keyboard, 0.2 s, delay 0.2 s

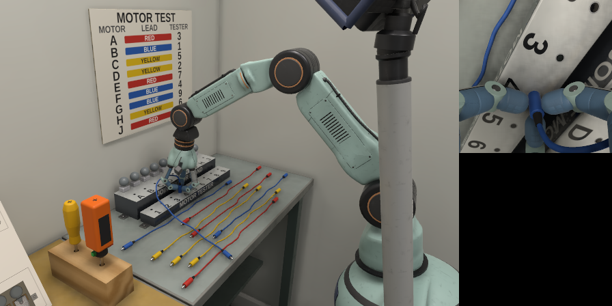R -142 543 1038, -11 99 6, -84 -12 52, 14, tips 0 -16 132, 12 7 132, -13 7 131. Base. Camera 587, 1 37 93, 100 -3 0

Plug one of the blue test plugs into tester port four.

> d13 r24 s8 k1 e1 l1 z13 middle 1 0 0
